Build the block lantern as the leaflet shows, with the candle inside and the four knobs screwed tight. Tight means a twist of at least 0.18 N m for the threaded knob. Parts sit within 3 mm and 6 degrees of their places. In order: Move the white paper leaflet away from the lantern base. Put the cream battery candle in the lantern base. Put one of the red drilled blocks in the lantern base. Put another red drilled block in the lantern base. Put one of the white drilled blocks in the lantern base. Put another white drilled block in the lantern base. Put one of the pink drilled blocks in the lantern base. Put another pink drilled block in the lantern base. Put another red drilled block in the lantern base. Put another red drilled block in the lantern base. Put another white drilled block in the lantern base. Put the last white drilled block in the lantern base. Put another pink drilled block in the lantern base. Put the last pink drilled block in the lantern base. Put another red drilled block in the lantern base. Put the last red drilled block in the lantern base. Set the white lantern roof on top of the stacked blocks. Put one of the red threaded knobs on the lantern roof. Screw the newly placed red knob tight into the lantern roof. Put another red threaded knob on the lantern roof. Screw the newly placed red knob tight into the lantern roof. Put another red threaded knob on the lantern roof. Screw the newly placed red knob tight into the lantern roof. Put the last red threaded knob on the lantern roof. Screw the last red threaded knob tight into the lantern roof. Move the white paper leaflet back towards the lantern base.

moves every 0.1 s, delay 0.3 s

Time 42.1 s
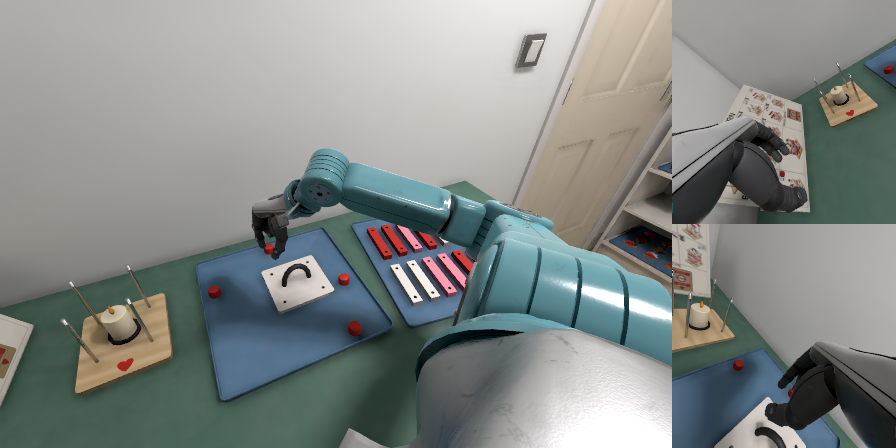C537 R469606372482598492430493571014t515525624i515565625m506543574e565575342 L405583266500600500577500437050t515486624i521421625m504421625e403568189 E441537

R553511519498527502500
R552511519499527502500
R552511518499527502500
R551512518499527502500
R551512518499526502500
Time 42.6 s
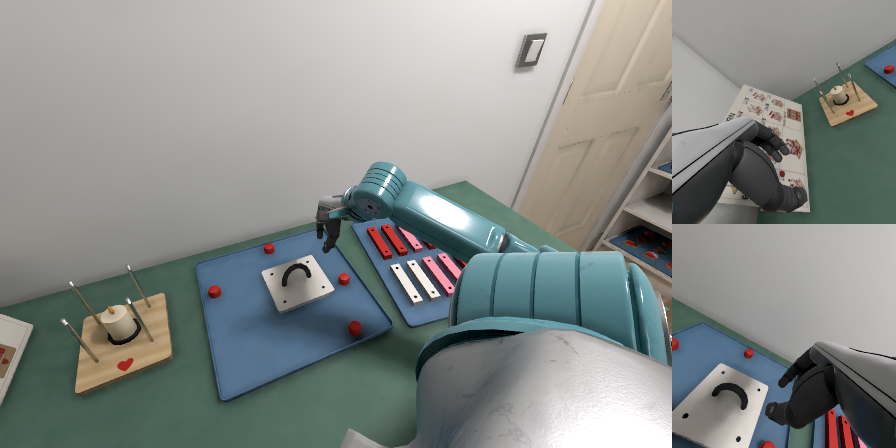C537 R496610383475597500472493596015t515526624i515568626m506543574e578585325 L405583266500600500577500437050t515486624i521421625m504421625e403568189 E441537

R551512518499526503500e502510482
R551512517499527503500e501509485
R551512517499527503500e498509489
R550512518500526503500
R550512518501526503500
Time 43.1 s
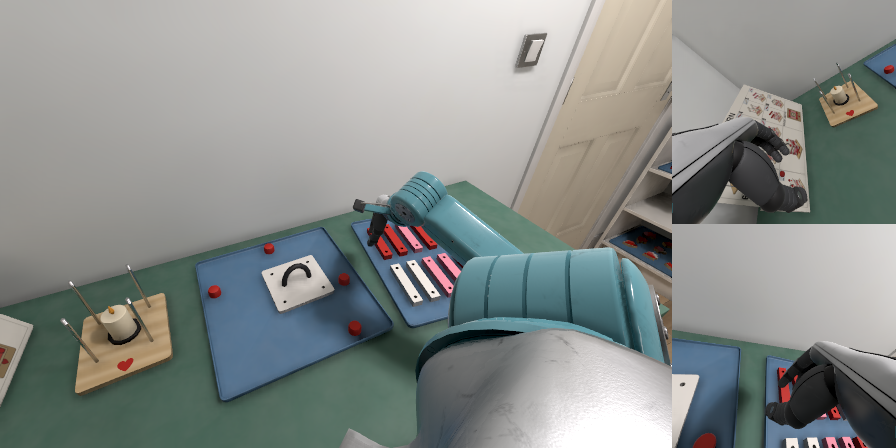C537 R523614394472595512519494598015t515526624i515568626m506543574e581592313 L405583266500600500577500437050t515486624i521421625m504421625e403568189 E441537

R550512517500527503500
R549511517500527503500
R548512518501526502500e492502507
R548512518501526502500e492500511
R548511518501526503500e490499515
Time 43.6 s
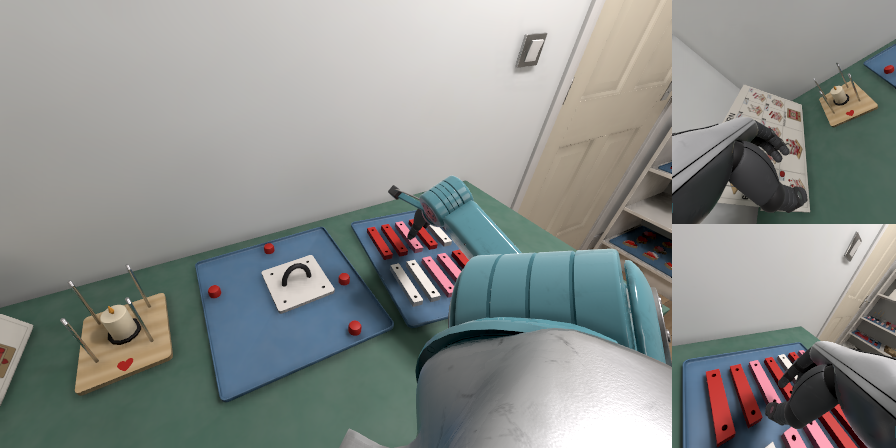C537 R548619403474593524559496580015t515526624i515568626m506543574e579596309 L406583266500600500577500437050t515486624i521421625m504421625e403568189 E441537

R543511515501524503500e490499515
R533509512501518502500
R520506508500511500500
R508504503500505500500
R501502500
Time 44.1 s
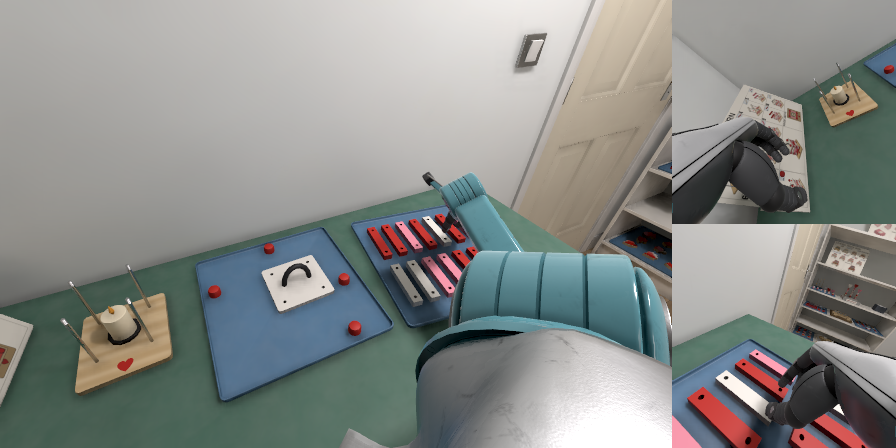C537 R576624414484591537591500541015t515526624i515568626m506543574e574596315 L405583266500600500577500437050t515486624i521421625m504421625e403568189 E441537

hold
hold
hold
R499507501
R499514501499501500500
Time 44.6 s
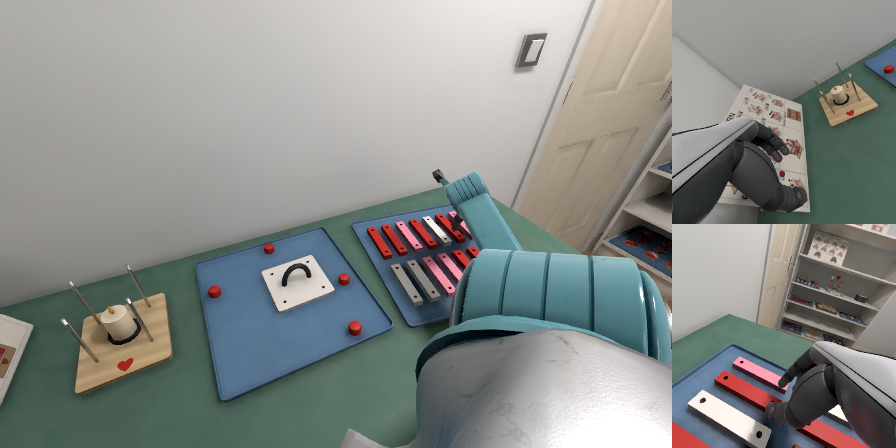C537 R581626416487591539595500531015t515526624i515568626m506543574e573596318 L405583266500600500577500437050t515486624i521421625m504421625e403568189 E441537

R500517501
R500516501
R500514500
R500511500
hold
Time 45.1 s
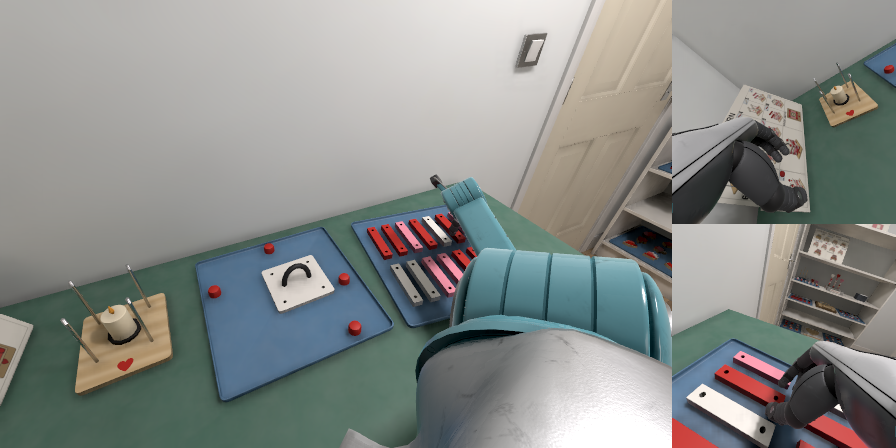C537 R581630417487591538595500530015t515526624i515568626m506543574e572596318 L406583266500600500577500437050t515486624i521421625m504421625e403568189 E441537

R500502500
Rt500503500i500497500
Rt500505500i500495500
Ri500495500
R500501500500500499500t500505500i500494500
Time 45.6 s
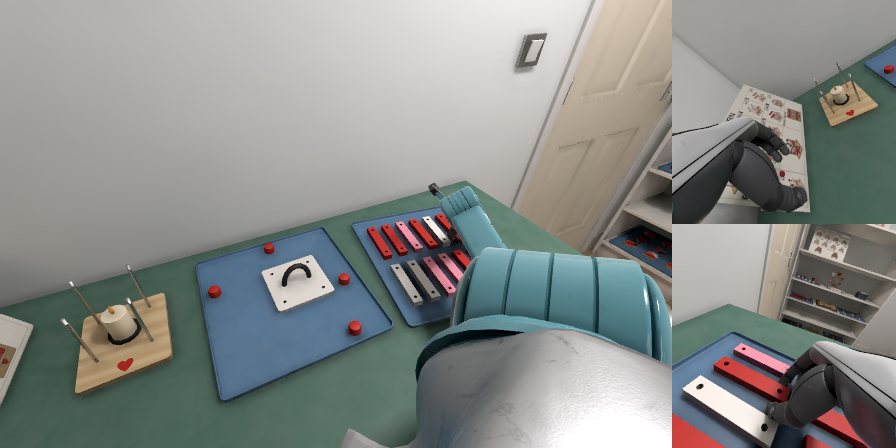C537 R581635417487591538595501530015t515526624i515568625m506543574e571597318 L406583266500600500577500437050t515486624i521421625m504421625e403568189 E441537

Rt500501500i500498500
Rt500506498i501493498m500500499
Rt501512496i502488496m500500497
Rt501516495i503484495
Rt501514496i502488496m500500497
Rt500509498i501492498m500500497
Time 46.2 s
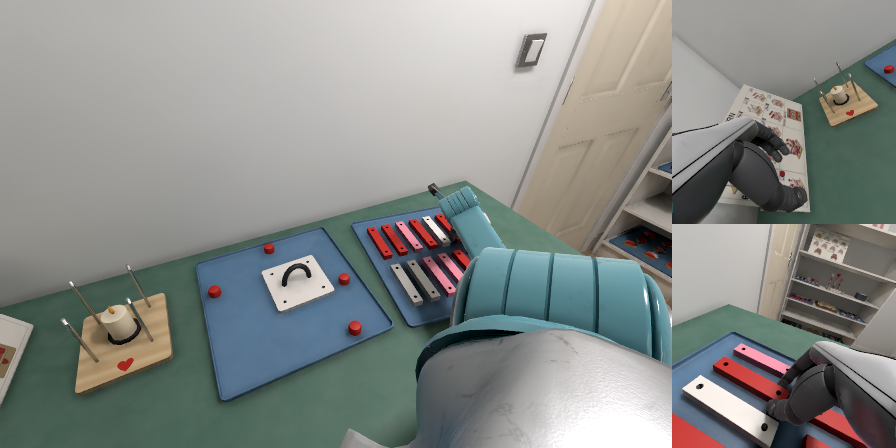C537 R581635417488592538595500530009t516529624i515562626m506543573e571597318 L406583266500600500577500437050t515486624i521421625m504421625e403568189 E441537

Rt500508498i500493498m500500497
Rt500510497i501491497m500500497
Rt500511497i501489496m500500497
Rt501513497i502488496m500500497
Rt500508498i501492498m500500497
Rt500507498i501493498m500500497
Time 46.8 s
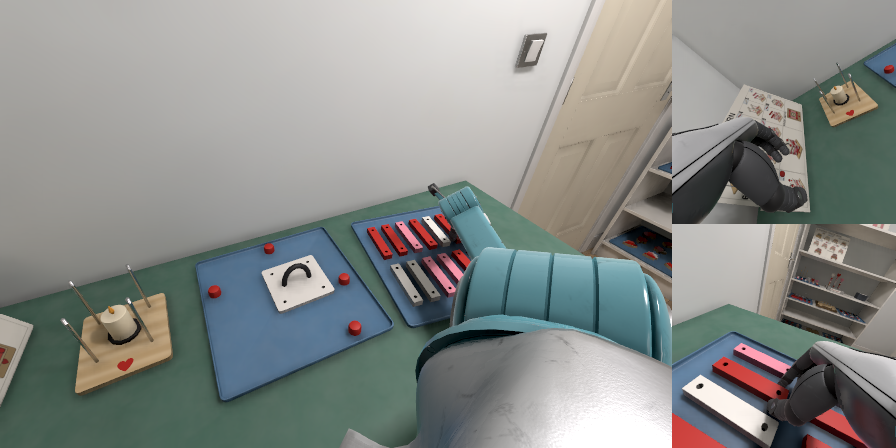C537 R581635417488592538595500530008t516530624i515562626m506544569e570597318 L406583266500600500577500437050t515486624i521421625m504421625e403568189 E441537

Rt500509498i501492498m500501498
R500498500
R499488500t500508498m500501499
R496476499500499500500t500507498i501493498
R482473495500494500500e507497497
R467477490501489501500e506501492
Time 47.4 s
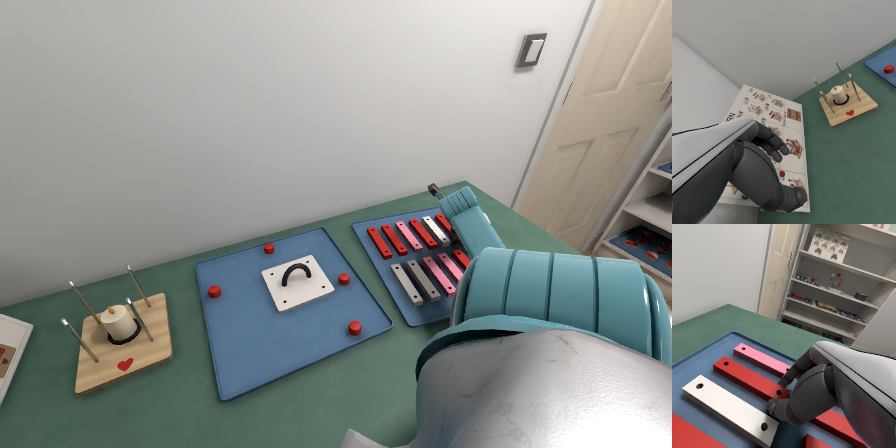C537 R581635417488592538595500530008t516530624i515563625m507544564e571597317 L406583266500600500577500437050t515486624i521421625m504421625e403568189 E441537

R456483486500486501500t500508498i501492498e503505489
R451488485500485501500t501510498i502490497e500506490
R448490484500484501500t501511497i502489497e499505492
R448490484500483501500t501513497i502487496e499504494
R448490484500483501500t501514496i502486495e498503497
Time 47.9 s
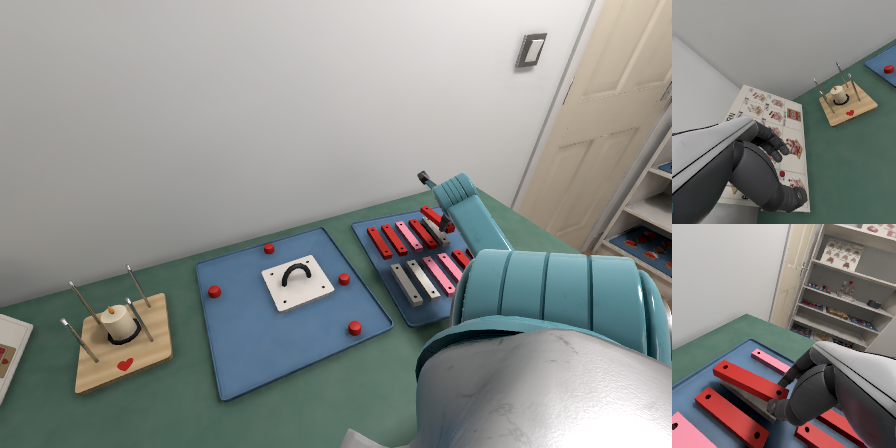C537 R571624414483591538591500540009t515530624i515563625m507545563e573597315 L405583266500600500577500437050t515486624i521421625m504421625e403568189 E441537

R447491485500483501500t501516495i502484494e496503500
R448490485501484501500t502515495e495502503
R448490485501484501500i503485495e495501505
R448490485500484501500e493500508
R448490485500483501500t501514496i502487496e491499510
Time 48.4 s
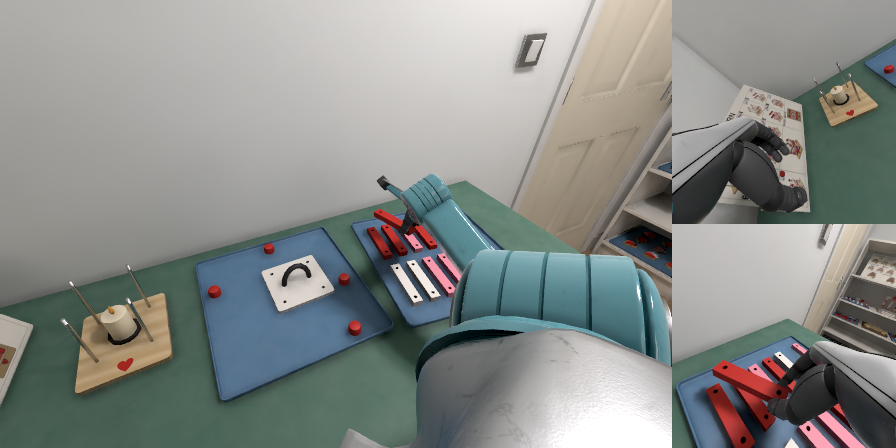C537 R541618404472591531574500568008t515531624i515562625m507545563e572600313 L405583266500600500577500437050t515486624i521421625m504421625e403568189 E441537

R448490485500483502500t501512496i501488496e490499512
R449491485500484502500t501514496i501486496e489498513
R449491485500484501500t502516495i503485495
R448490485500483501500
R448491484500483501500
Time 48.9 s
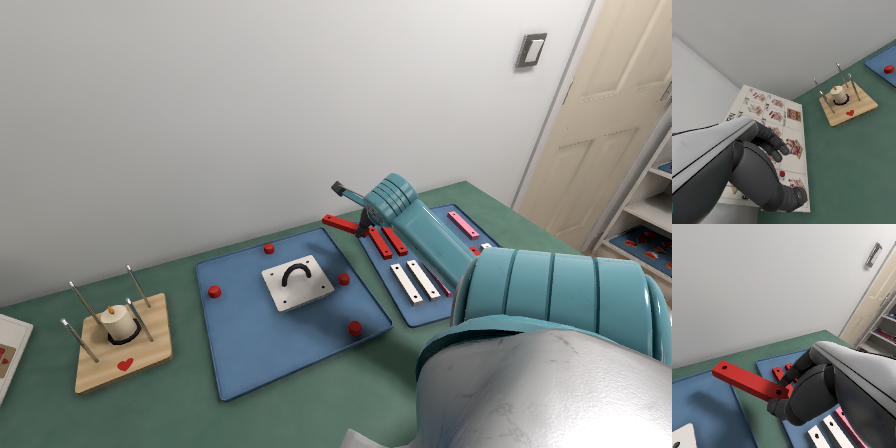C537 R513612395462590522551500586008t515531624i515562625m507545563e567600317 L405583266500600500577500437050t515486624i521421625m504421625e403568189 E441537

R448491485500484501500
R448491485500484502500
R448491485500484502500
R448491485500483501500
R448491485500483501500e471494516
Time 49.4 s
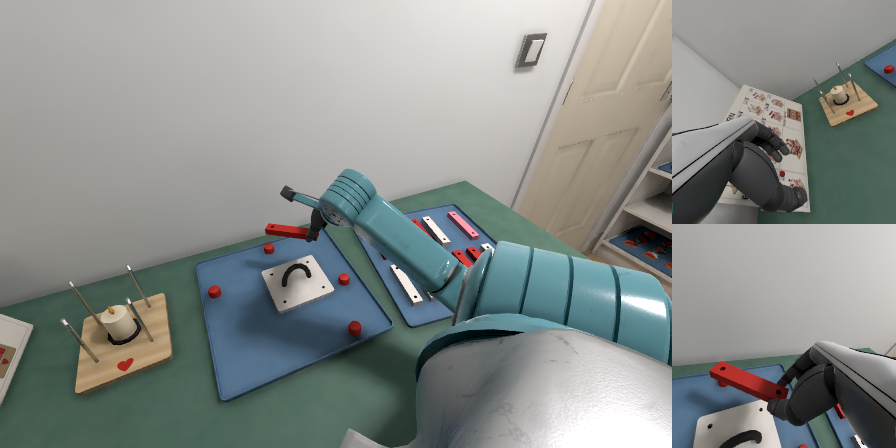C537 R488608387457590511526500597008t515531624i517562625m507545563e558598326 L405583266500600499577500437050t515486624i521421625m504421625e403568189 E441537

R447491485500484502500e469494514
R447492485499484502500
R447492485499484501500
R447492485500483501500
R447491485500483502500
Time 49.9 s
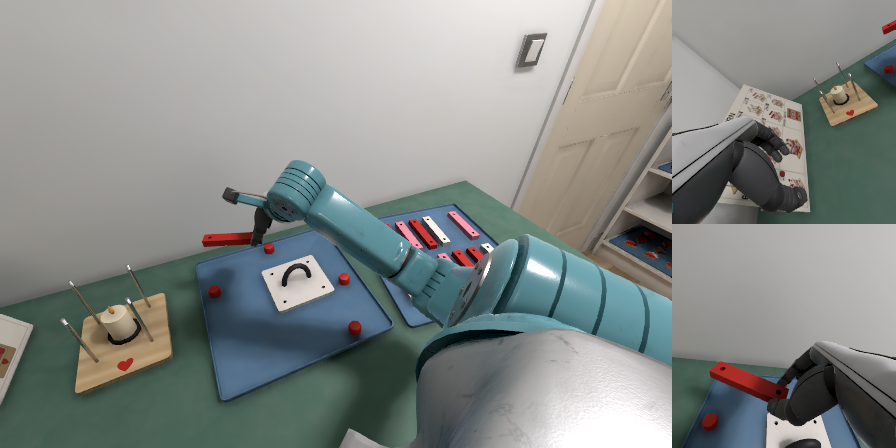C537 R457603377455589497493500600008t515531624i517562625m507545563e542596334 L406583266500600499577500437050t515486624i521421625m504421625e403568189 E441537

R448492485500484502500
R449494485500486502500
R452496486500489502500t503515496i501485495
R456499487500493501500
R461501488500496501500
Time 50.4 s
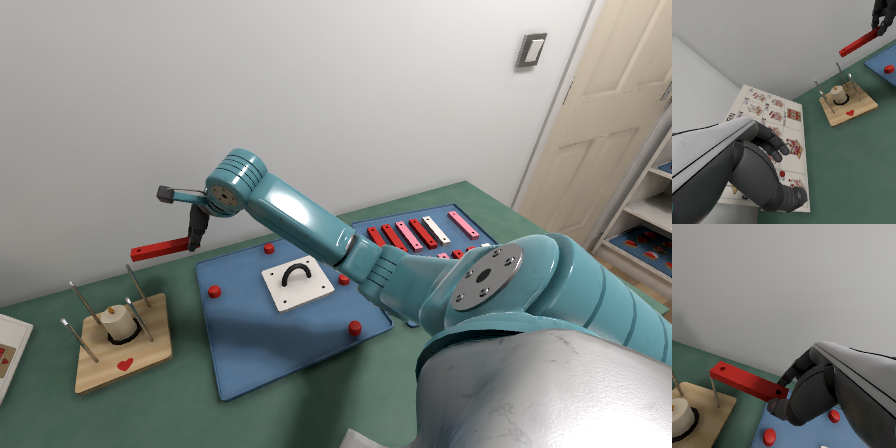C537 R429599368457588483464501593008t515531624i517562625m507545563e521592337 L406583266500600500577500437050t515486624i521421625m504421625e403568189 E441537

R467503490
R474503492
R485502495t502513496i502487496
R495501498t501512497i502489497
Rt501507498i501494498
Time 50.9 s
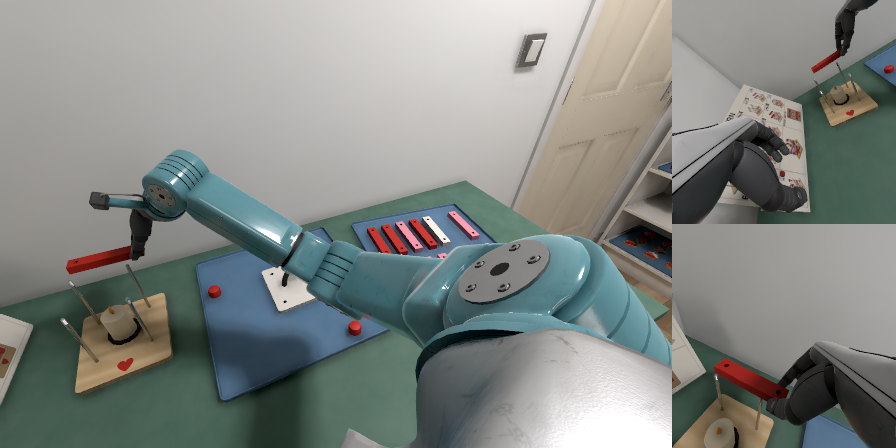C537 R408598361458588477453500588008t517531624i515562625m507545563e504588333 L406583266500600500577500437050t515486624i521421625m504421625e403568189 E441537

Rt500507498
Ri501493498
hold
hold
hold
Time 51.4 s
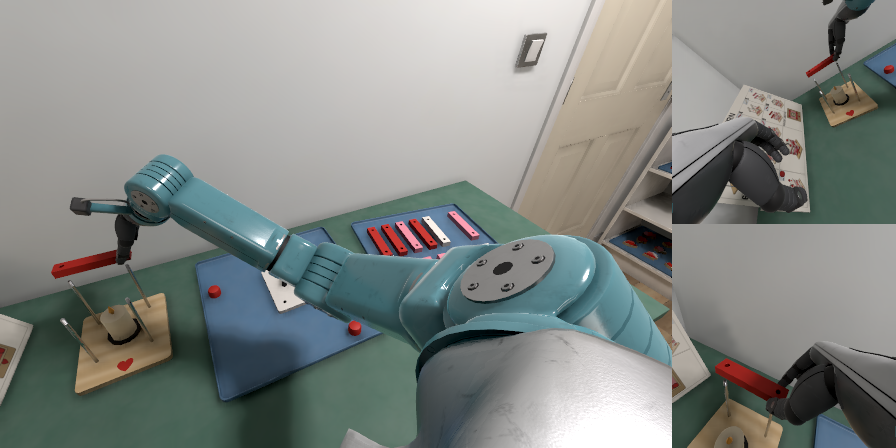C537 R404599360458588477453500588008t517530624i515563625m507545563e500587332 L406583266500600500577500437050t515486624i521421625m504421625e403568189 E441537

R501504499501497501500
R501509498501495501500
R501510499501496501500
R500508500
R500508500
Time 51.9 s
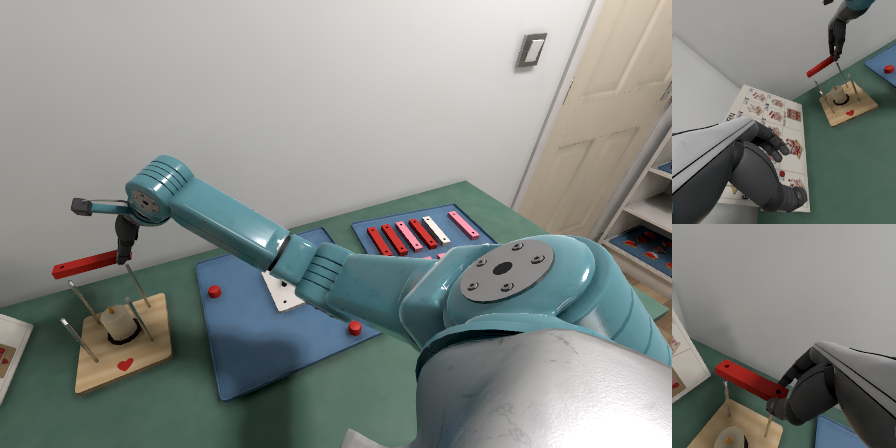C537 R404599360457588477452499587009t517530624i515563625m507545563e501588332 L406583266500600500577500437050t515486624i521421625m504421625e403568189 E441537

R500507500
R500505500
hold
hold
hold
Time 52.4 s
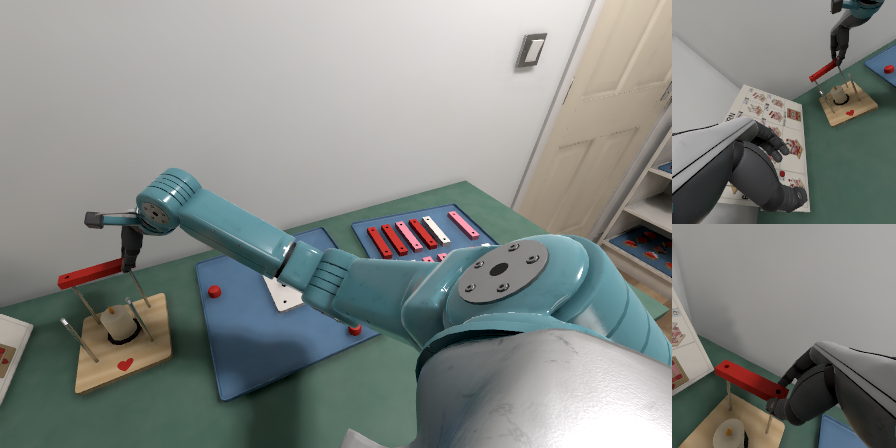C537 R404604359458587477448498586009t517530624i515563625m507545563e503590331 L406583266500600500577500437050t515486624i521421625m504421625e403568189 E441537

hold
R500504499t499505499m500500501
R501509498500501500500i501494499m500500502
R501514498t499504499i501495499m500499503
R500516499i500495499
R500517499t499503499m500500503
R500518499t499504499m500500502
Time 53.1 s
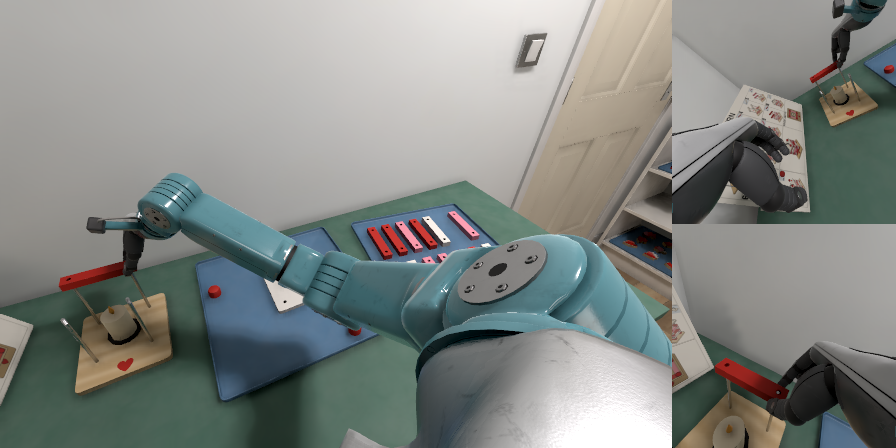C537 R404606359457588477449498586009t516530624i516563625m507545564e503591331 L406583266500600500577500437050t515486624i521421625m504421625e403568189 E441537

R500517500
R500517500
R500517500
R500517500t500500501i500501501m499500507
R500516500t500500501i500499500m499500506
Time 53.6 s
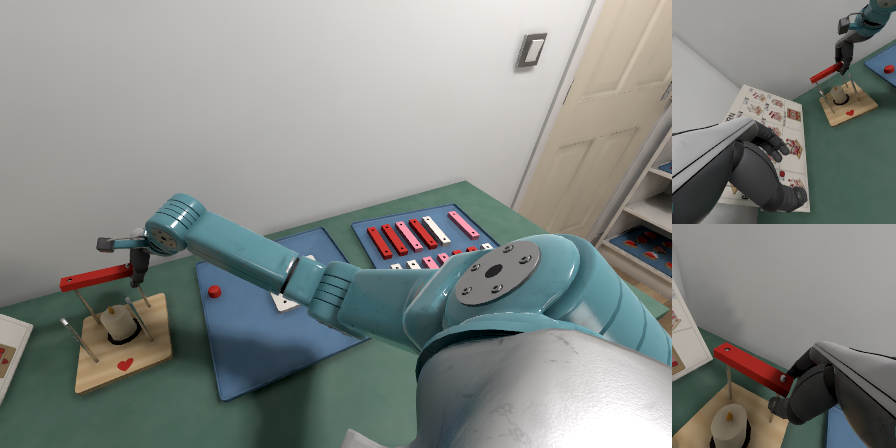C537 R404615358457587477449498586003t515534623i516559625m507544567e505594328 L406583266500600500577500437050t515486624i521421625m504421625e403568189 E441537

R500516500t501504499i501495498m500500502
R500517500t500499500i500499500m500500502
R500517500t500500501i500502501
R501511500
hold
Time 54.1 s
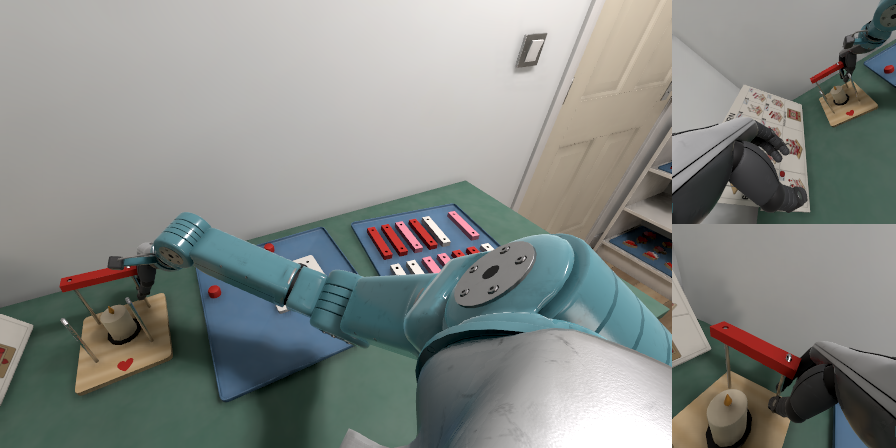C537 R404623359457587477449498586002t515534624i516559625m506544573e506596326 L406583266500600500577500437050t515486624i521421625m504421625e403568189 E441537

R500500500
R500500500
R500498500t500498500i499502500
R500492500500500499500t500492500i499508500
R500486500500501498500t500491500i499508500
R500483500501501498500
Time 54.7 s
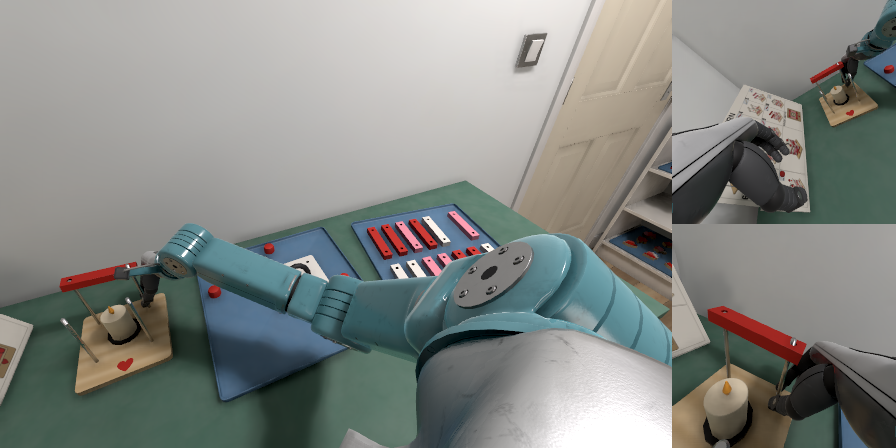C537 R404628358457587477449498586002t515534625i516559626m506543574e506597325 L406583266500600500577500437050t515486624i521421625m504421625e403568189 E441537

R500483499501501498500i500503500
R500483499
R500482499500501498500
R501482500500501498500
R500482500501501498500
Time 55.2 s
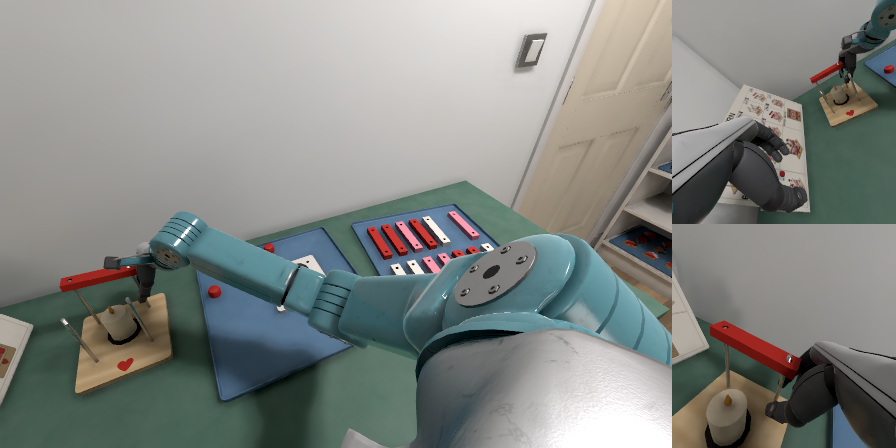C537 R404621358459589478450499587015t515526625i515567626m506544574e505595327 L406583266500600500577500437050t515486624i521421625m504421625e403568189 E441537

R500483500501501497500
R500483499
R500484499500501498500
R501487500
R500491500
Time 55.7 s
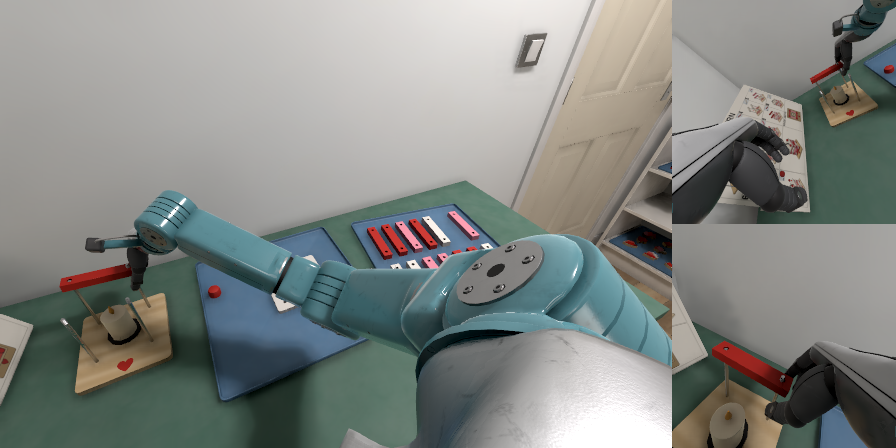C537 R404612358462590480452499588015t515525625i515568626m506544574e502592328 L406583266500600500577500437050t515486624i521421625m504421625e403568189 E441537

R500497500
hold
Rt500506500i500496500
Rt500508500i500494500
Ri500499500
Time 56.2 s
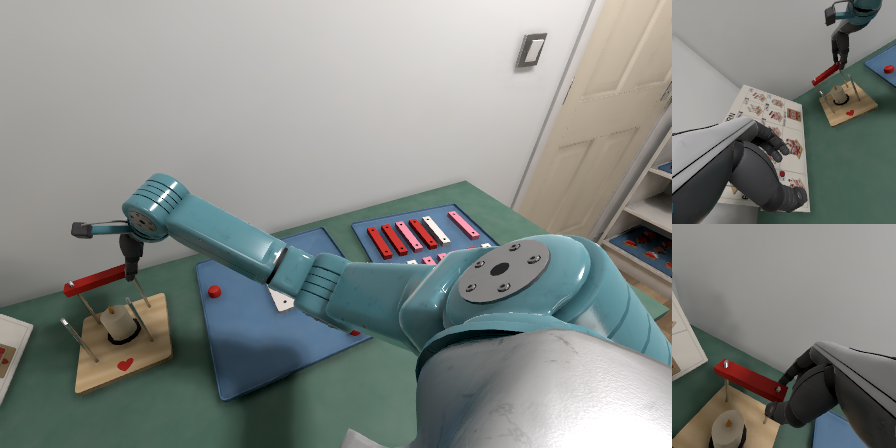C537 R405607358464591480453500588016t515525625i515568626m506544574e500590329 L406583266500600500577500437050t515486624i521421625m504421625e403568189 E441537

Rt500503499i500496499
Rt501505498i501493498m500500498
Rt501508497i502488497m500500497
Rt501508497m500500497
Rt500509498i501488497m500500497
Rm500500497
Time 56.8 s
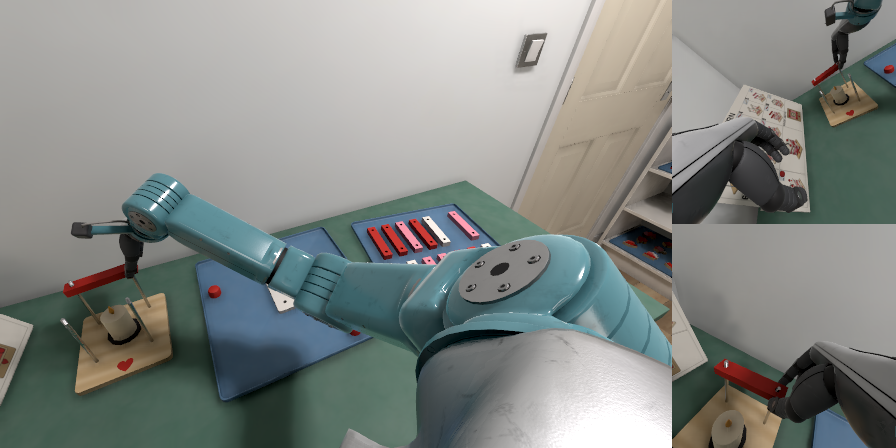C537 R405607358464591480453500588008t515532624i515567626m506544574e500590329 L406583266500600500577500437050t515486624i521421625m504421625e403568189 E441537

Rm500500497
R500499499t501509497m500500497
R500497499
R500495500m500500497
R500495500
Rm500500497
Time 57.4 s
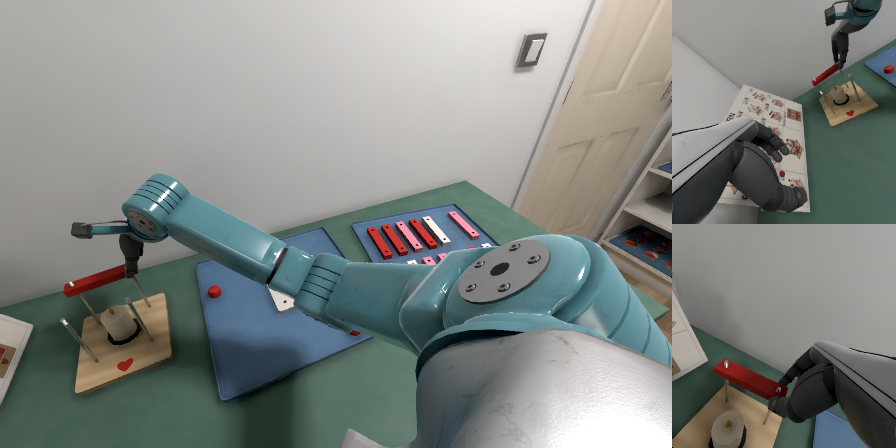C537 R405607358464591480453500588006t515533624i515565626m506544568e500590329 L406583266500600500577500437050t515486624i521421625m504421625e403568189 E441537

hold
hold
Ri502490497m500501498
hold
hold
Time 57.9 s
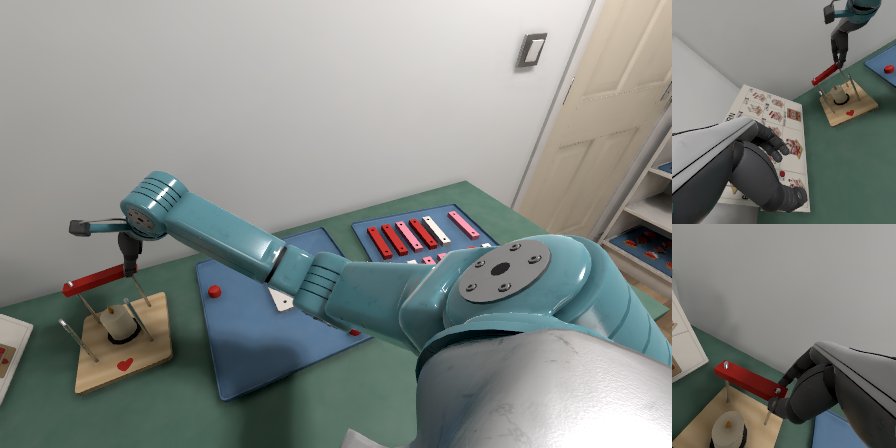C537 R405605358464591480453500588007t515532624i515564625m506544564e500590329 L406583266500600500577500437050t515486624i521421625m504421625e403568189 E441537

R501504500
R501509499t501508498i501492498
R501513498i501492498
R500517498t500506498i501492498
R500519498500500499500
